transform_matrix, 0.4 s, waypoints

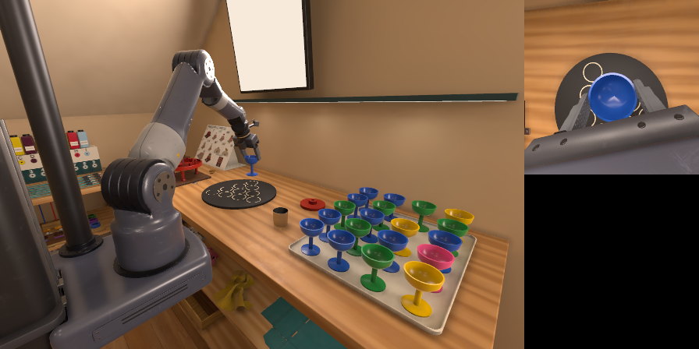R 643 326 185, 45 12 -89, 25 -97 0, 69. Base. Camera -67 -523 445, 64 70 -30, 73 -68 -2
matrix: 0.856 0.253 0.451 0.643 0.226 -0.967 0.115 0.326 0.465 0.003 -0.885 0.185; gripper: 0.069
base: 0.000 0.000 0.000

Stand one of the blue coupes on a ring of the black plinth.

matrix: 0.833 0.331 0.442 0.629 0.294 -0.943 0.153 0.414 0.468 0.003 -0.884 0.145; gripper: 0.065
